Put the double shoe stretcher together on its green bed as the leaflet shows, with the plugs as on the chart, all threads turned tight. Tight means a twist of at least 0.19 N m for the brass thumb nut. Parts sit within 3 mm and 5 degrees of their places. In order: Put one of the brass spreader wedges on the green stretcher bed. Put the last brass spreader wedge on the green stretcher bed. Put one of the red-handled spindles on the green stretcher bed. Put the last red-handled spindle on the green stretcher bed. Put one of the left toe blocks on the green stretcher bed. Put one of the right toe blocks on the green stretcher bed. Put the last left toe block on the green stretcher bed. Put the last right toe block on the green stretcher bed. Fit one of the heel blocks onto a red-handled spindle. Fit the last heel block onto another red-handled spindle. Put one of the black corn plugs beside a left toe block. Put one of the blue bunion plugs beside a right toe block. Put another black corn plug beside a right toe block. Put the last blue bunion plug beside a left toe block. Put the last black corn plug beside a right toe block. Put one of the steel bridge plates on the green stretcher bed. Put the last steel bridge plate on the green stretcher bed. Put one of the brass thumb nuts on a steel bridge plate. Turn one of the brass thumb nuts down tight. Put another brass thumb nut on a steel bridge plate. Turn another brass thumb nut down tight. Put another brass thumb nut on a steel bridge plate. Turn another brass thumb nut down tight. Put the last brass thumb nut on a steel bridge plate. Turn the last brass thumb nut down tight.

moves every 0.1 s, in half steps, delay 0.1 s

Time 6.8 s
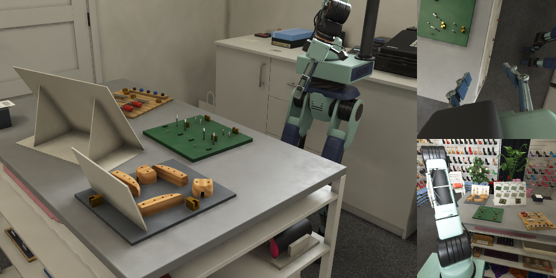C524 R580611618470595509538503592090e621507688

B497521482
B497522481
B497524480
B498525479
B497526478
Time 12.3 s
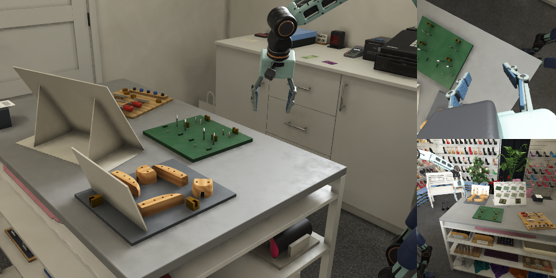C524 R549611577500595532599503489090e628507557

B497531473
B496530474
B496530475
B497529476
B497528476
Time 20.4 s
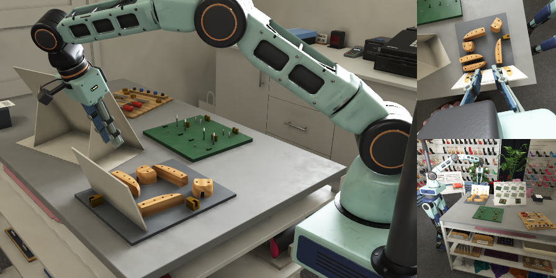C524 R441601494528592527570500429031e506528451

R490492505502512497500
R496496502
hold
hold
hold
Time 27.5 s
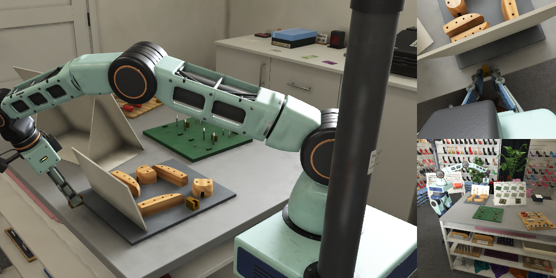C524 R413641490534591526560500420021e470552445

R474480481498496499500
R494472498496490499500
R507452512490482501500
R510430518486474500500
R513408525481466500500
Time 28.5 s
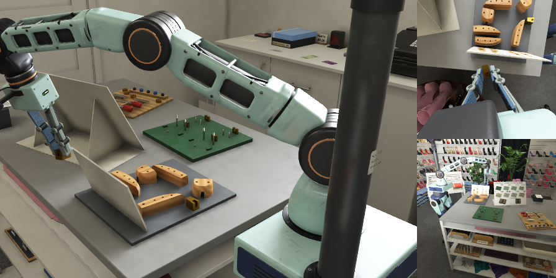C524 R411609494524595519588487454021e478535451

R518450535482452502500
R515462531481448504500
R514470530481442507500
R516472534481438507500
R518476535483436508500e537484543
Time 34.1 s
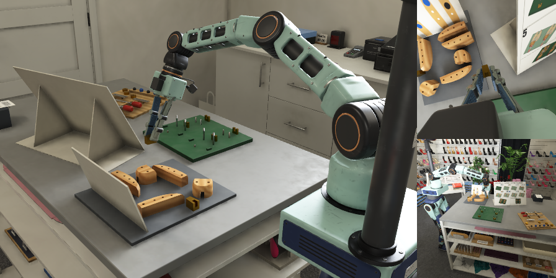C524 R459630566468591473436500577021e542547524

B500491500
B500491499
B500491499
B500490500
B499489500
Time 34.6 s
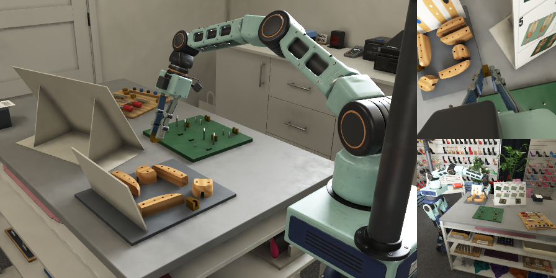C524 R462630569468591473436500577021e546547527

B499489500
B500490500
B500489500
B500489500
B500490500
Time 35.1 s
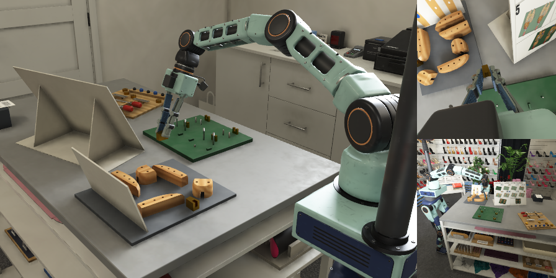C524 R467630573468591473436500577021e551547531

B500490500
B500490500
B500490500
B500491499
B500492499
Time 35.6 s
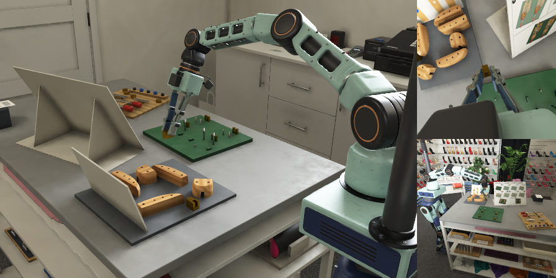C524 R471630576468591473436500577021e555547535

B500492500
B500493500
B500493500
B500494500
B500495500
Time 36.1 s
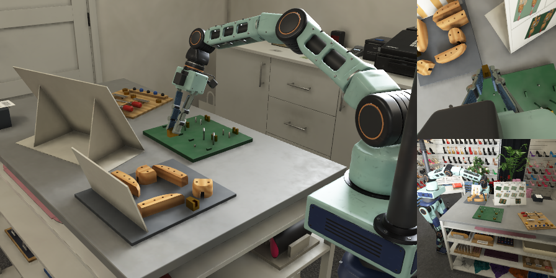C524 R475630580468591474436500577021e558547538

B500496500
B500497500
hold
B500499500
hold
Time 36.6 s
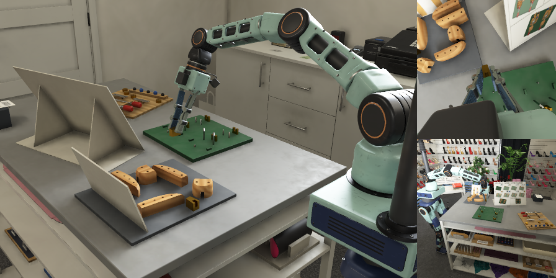C524 R476630581468591473436500577021e559547539

hold
hold
hold
hold
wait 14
B495500500
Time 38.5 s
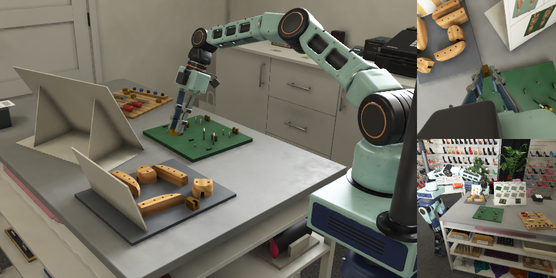C524 R476630581468591474436500577021e560547539

B485500500
B478500500
B481500500
B491499500
B498493500
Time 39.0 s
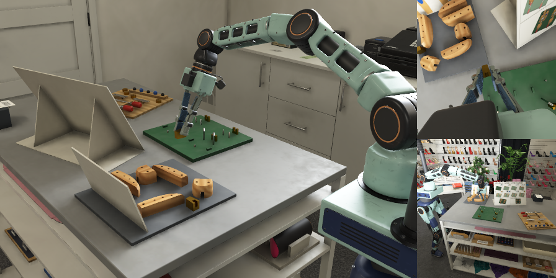C524 R481630575468591474436499577021e565547534

B500485500
B498477499
B497472499
B496471500
B496472500
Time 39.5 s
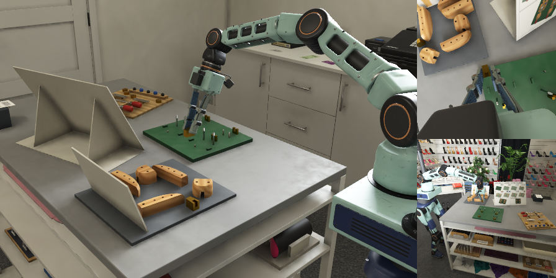C524 R489630581468591474436500577021e572547539

B497477500
B498484500
B499492500
hold
hold
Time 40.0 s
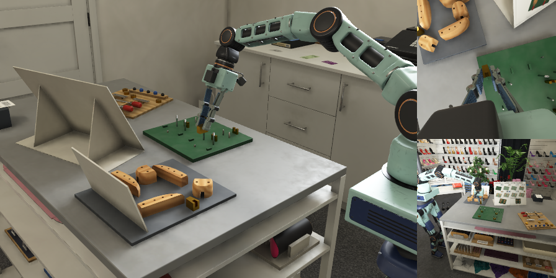C524 R498630587468591473436500577021e581547545

hold
hold
hold
hold
B502500500
B510500499
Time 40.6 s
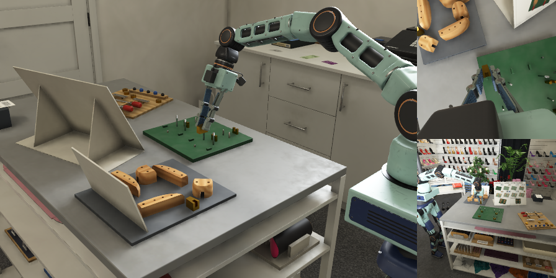C524 R498630587468591474436500577021e581547545

B520499497
B523499496
B514499498
hold
hold
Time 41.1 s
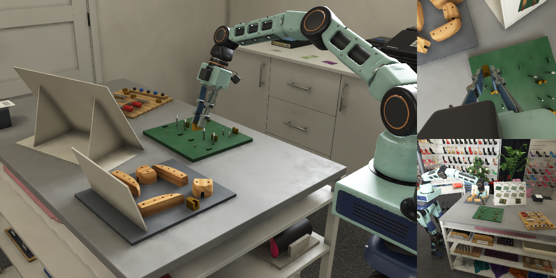C524 R493631595468591473437500577021e576548551

hold
hold
hold
hold
R499510502
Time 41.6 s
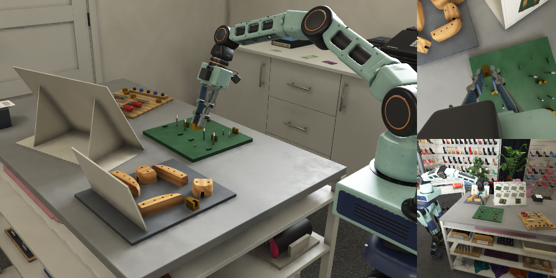C524 R494630594468591474437500577021e577547551

R499524504
R499538504
R499544504500502500500
R499536502
R500522500
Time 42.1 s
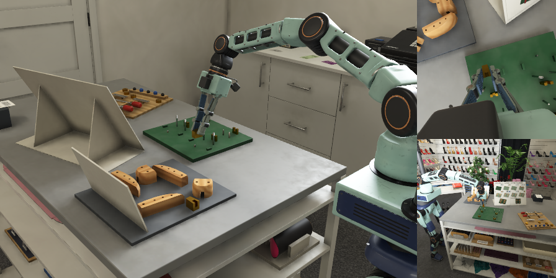C524 R494638595468591474437500578021e576552552

hold
R500502500
hold
R500500500
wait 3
R500502500
R500506500
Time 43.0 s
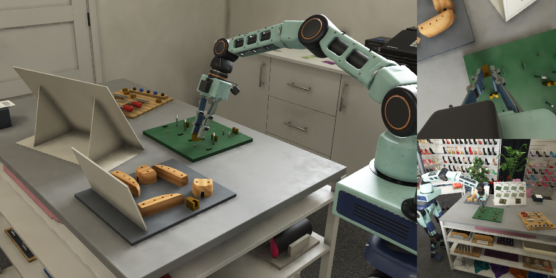C524 R494641595468591474437500578021e576553552

R500510500
R500512500
R500512500502498501500
R500510500
R500510500
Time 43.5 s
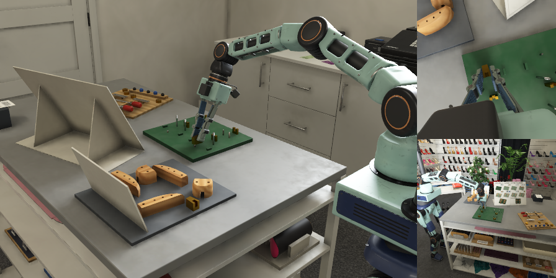C524 R494644595468591474437499577021e575555553

R499510502
R499510502
R498514499
R498514499
R498512499
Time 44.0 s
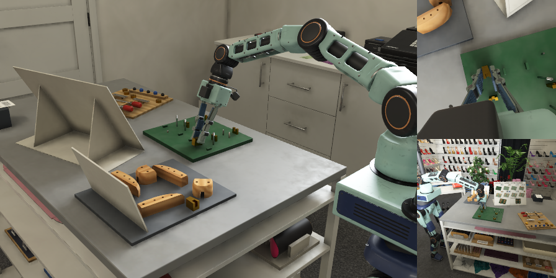C524 R494646595467591474437499577021e575556553

hold
hold
R500500500
hold
hold
hold
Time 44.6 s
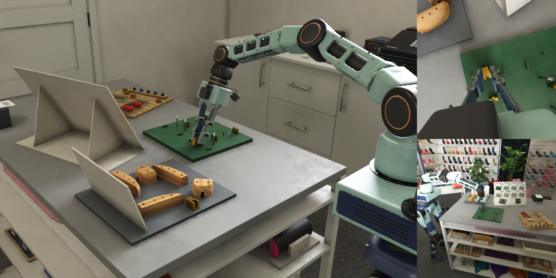C524 R494646595468591474437499577021e575556553

R500500500500500500510
hold
hold
hold
hold
R498492499
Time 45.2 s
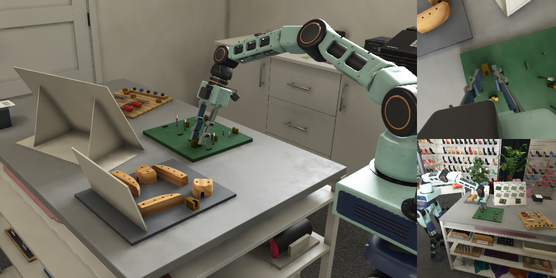C524 R494646595468591474437499577031e575556553

R498480496
R499460490
R500446478499504497500
R500452452498518489500
R500468426495532482504
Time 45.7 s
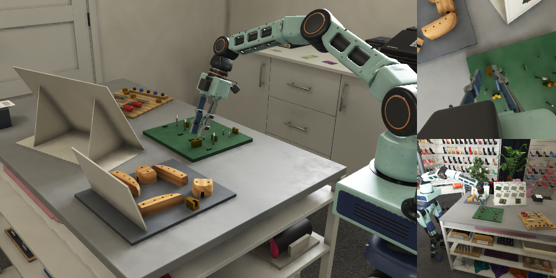C524 R493637592468591475439500579031e577549552

R499482402494542480500
R501492388495546478500
R501496381496548476500
R501496381495548478500
R503496385497548479500
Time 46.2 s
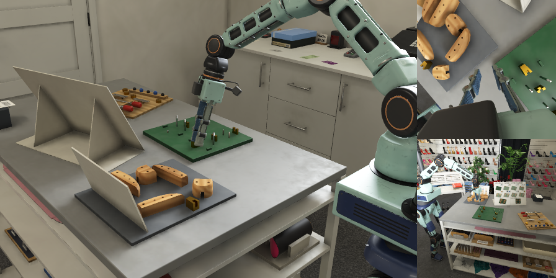C524 R493634563477596483478512597035e575525538

R501498384497548479500
R499496385499548480500
R500496386500550481500
R501496384502550482500
R500496386504548483500
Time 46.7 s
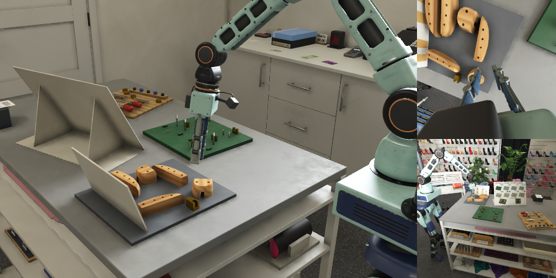C524 R493633534487599490522513597035e567510515

R500496390505548484500
R501498396505548484500
R501502410506546487500
R500506431505540489500
R499512447502524494500
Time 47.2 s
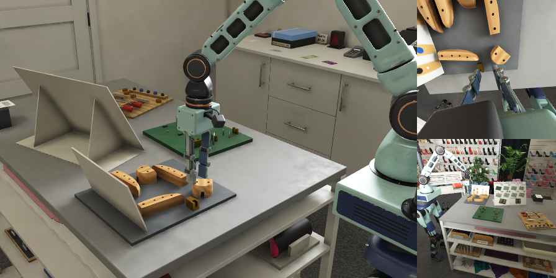C524 R493632504498600499566502575035e560504493

R499518461501510498500
R501518479
R500514493
R500508500
hold
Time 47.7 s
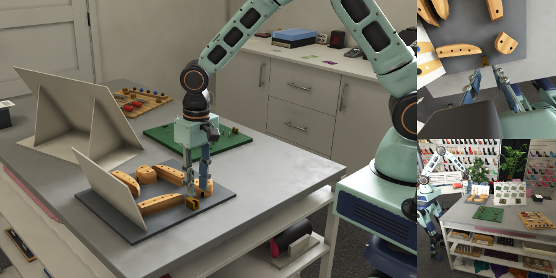C524 R493636497500600500572500570035e557505487

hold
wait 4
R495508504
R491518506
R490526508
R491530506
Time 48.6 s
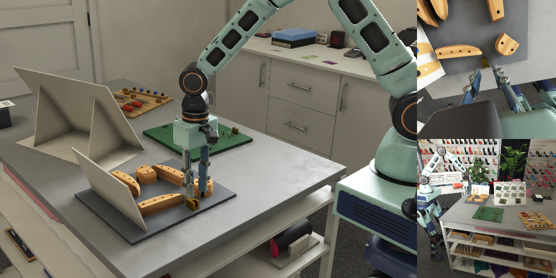C524 R492638497500600500572500570035e555507488

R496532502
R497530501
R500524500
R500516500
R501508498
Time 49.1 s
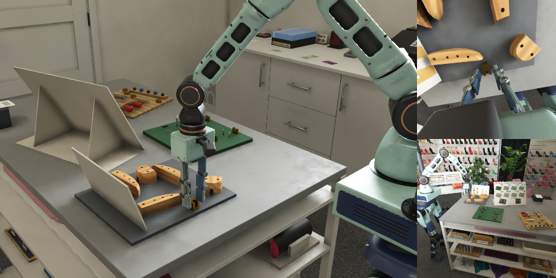C524 R491646498500600500572500570035e551511489

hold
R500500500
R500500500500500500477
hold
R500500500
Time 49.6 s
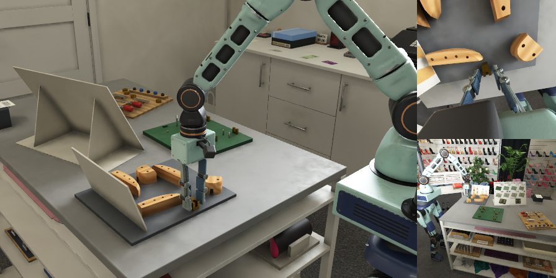C524 R491647498500600500572500570032e550512489

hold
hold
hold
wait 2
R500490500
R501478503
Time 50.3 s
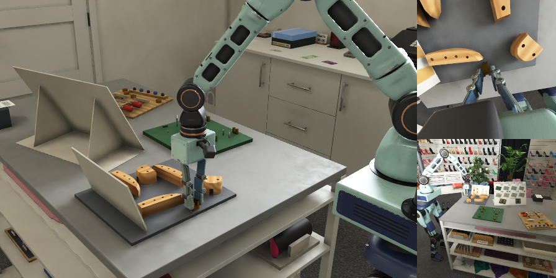C524 R491647498500600500572500570021e550512489

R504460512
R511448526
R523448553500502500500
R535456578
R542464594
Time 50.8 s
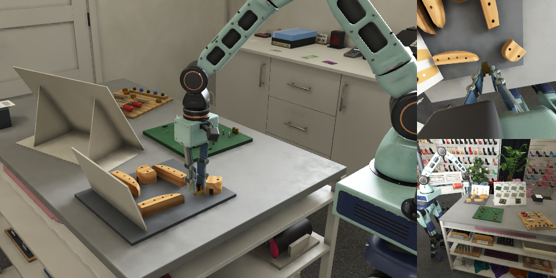C524 R494637504499600500572500570021e557506491

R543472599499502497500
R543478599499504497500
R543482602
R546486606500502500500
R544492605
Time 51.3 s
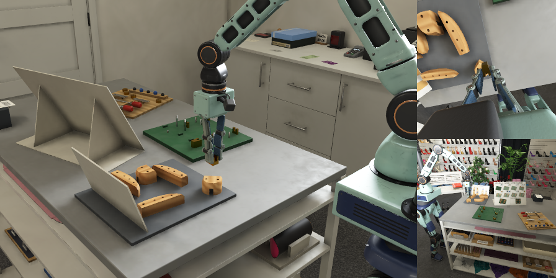C524 R506629531500600499573500568021e566503501

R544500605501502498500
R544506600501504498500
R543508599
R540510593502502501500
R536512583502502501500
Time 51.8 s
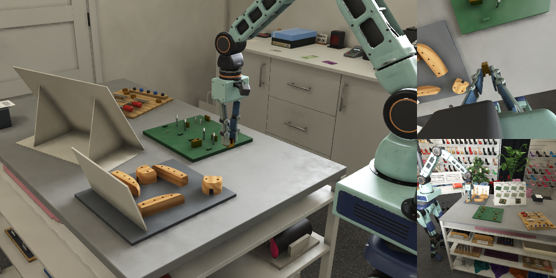C524 R518629559501600499575500566021e570507513

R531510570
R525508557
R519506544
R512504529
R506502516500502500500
